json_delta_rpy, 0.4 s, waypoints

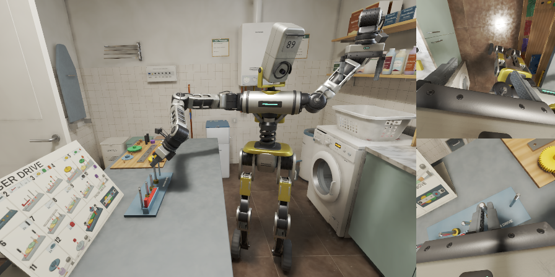R 489 -485 116, 1 -68 -73, -100 -2 0, 8. L 228 333 466, 0 0 -100, 0 -100 0, 110. Base. Camera 1208 17 507, -90 -30 -32, -30 95 -3

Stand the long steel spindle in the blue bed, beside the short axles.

{"right": {"position": {"x": 0.1, "y": -0.4, "z": -11.2}, "rotation": {"roll": -0.1, "pitch": 0.0, "yaw": 0.2}, "grip": 0.00}, "left": {"position": {"x": 0.3, "y": -0.3, "z": 0.0}}}
